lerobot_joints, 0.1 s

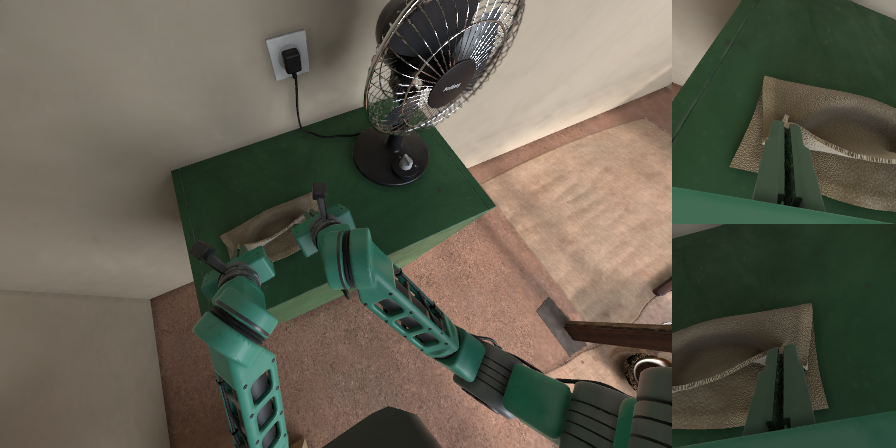R joints -28 -26 42 109 131 101 169, 469 -72 930, 70 3 -71, 4 -100 0, 4. L joints -26 -15 22 123 126 108 167, 461 100 930, 70 3 -72, 4 -100 0, 4. Torso joints 223. Base. Camera 249 -26 1420, 32 -17 -93, -47 -88 0
{"right_j1.pos": -27.6, "right_j2.pos": -25.6, "right_j3.pos": 42.0, "right_j4.pos": 109.2, "right_j5.pos": 131.0, "right_j6.pos": 101.4, "right_j7.pos": 169.2, "right_grip.pos": 3, "left_j1.pos": -25.9, "left_j2.pos": -15.4, "left_j3.pos": 21.8, "left_j4.pos": 123.1, "left_j5.pos": 126.1, "left_j6.pos": 107.9, "left_j7.pos": 166.7, "left_grip.pos": 3, "t1.pos": 223.3, "forward.pos": 0.0, "left.pos": 0.0, "turn_left.pos": 0.0}

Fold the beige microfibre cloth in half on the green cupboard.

{"right_j1.pos": -27.8, "right_j2.pos": -25.9, "right_j3.pos": 41.7, "right_j4.pos": 109.3, "right_j5.pos": 131.1, "right_j6.pos": 101.1, "right_j7.pos": 169.6, "right_grip.pos": 0, "left_j1.pos": -26.0, "left_j2.pos": -16.1, "left_j3.pos": 21.2, "left_j4.pos": 123.7, "left_j5.pos": 126.7, "left_j6.pos": 106.8, "left_j7.pos": 167.7, "left_grip.pos": 0, "t1.pos": 223.4, "forward.pos": 0.2, "left.pos": 0.0, "turn_left.pos": 0.0}
